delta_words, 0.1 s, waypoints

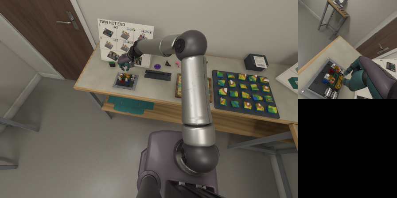R -164 667 585, -3 100 6, -98 -4 19, 2, tips 14 33 124, 16 58 127, 6 43 74, -10 40 66, -21 39 59. Base. Camera 790, 0 88 47, 100 0 0

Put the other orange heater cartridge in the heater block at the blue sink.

R right 35 down 2 away 12 tipaway 2 tipright 1 open 8t500496500i499507499m500500500r500500498l500500499 B500500500
